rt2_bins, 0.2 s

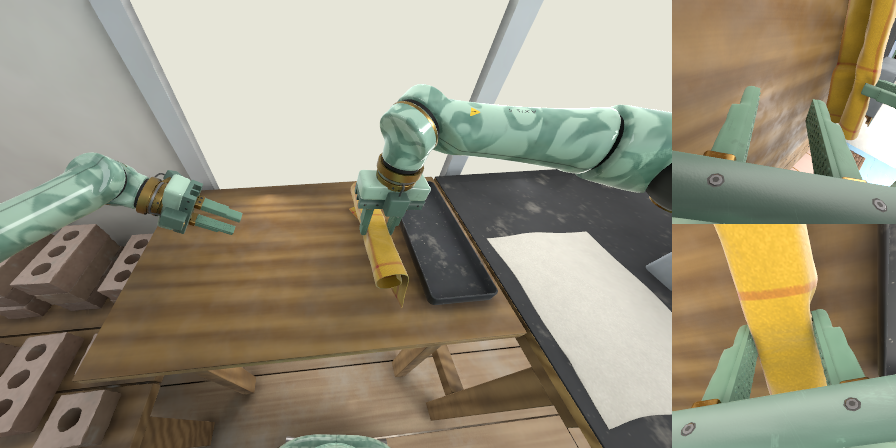R 509 -76 89, -1 11 -99, 10 -99 -11, 43. L 531 225 75, 7 -82 -57, 3 -57 82, 37. Base. Camera 205 1 437, 67 1 -74, 1 -100 0

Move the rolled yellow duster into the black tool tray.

0 137 97 128 113 127 130 178 128 128 128 128 128 128 168 128 128 128
